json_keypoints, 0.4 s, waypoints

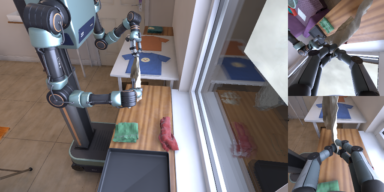R 385 -85 219, 4 86 -51, 100 0 8, 0, tips 0 -6 146, 12 5 148, -12 0 146. L 368 120 349, 13 -63 -77, 57 68 -46, 0, tips 0 2 145, 12 -5 147, -12 -2 146. Base. Camera 488 -838 846, -6 75 -66, 100 8 1
{"right": {"points": [380.2, -187.8, 280.4, 375.4, -84.7, 218.4, 395.3, -84.7, 220.1], "thumb": [0.0, -5.9, 146.0], "index": [11.5, 4.8, 148.1], "middle": [-11.5, -0.5, 146.2]}, "left": {"points": [351.6, 194.9, 441.0, 373.3, 126.6, 344.2, 361.8, 113.0, 353.3], "thumb": [0.0, 1.8, 145.2], "index": [11.5, -4.5, 146.6], "middle": [-11.5, -2.3, 146.4]}, "base": [0.0, 0.0, 0.000]}

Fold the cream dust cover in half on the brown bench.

{"right": {"points": [352.7, -201.6, 321.8, 355.2, -107.5, 246.7, 375.1, -108.1, 249.3], "thumb": [0.0, 21.4, 128.3], "index": [11.5, -20.6, 133.7], "middle": [-11.5, -20.2, 134.9]}, "left": {"points": [334.1, 193.4, 424.1, 360.7, 125.4, 328.4, 345.2, 114.1, 334.1], "thumb": [0.0, -23.9, 127.9], "index": [11.5, 15.8, 135.6], "middle": [-11.5, 17.8, 134.7]}}
